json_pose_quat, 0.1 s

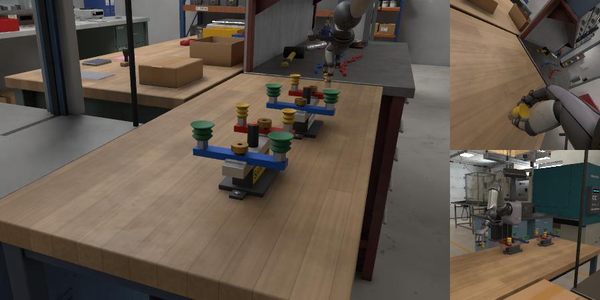R 372 -580 971, 1 -1 -100, 19 -98 1, 17, tips 12 25 104, 20 54 106, 5 55 105, -8 35 48. Base. Camera 333 636 1204, 25 -90 -37, -96 -28 2
{"arm": {"position": [0.372, -0.580, 0.971], "rotation": [0.003, 0.995, 0.097, 0.003], "gripper": 0.017, "thumb": [0.012, 0.025, 0.104], "index": [0.020, 0.054, 0.106], "middle": [0.005, 0.055, 0.105], "ring": [-0.008, 0.035, 0.048]}, "base": [0.000, 0.000, 0.000]}

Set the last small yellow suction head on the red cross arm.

{"arm": {"position": [0.367, -0.518, 0.993], "rotation": [0.002, 0.992, 0.123, 0.003], "gripper": 0.003, "thumb": [0.015, 0.050, 0.094], "index": [0.018, 0.040, 0.101], "middle": [0.005, 0.042, 0.100], "ring": [-0.009, 0.036, 0.047]}}
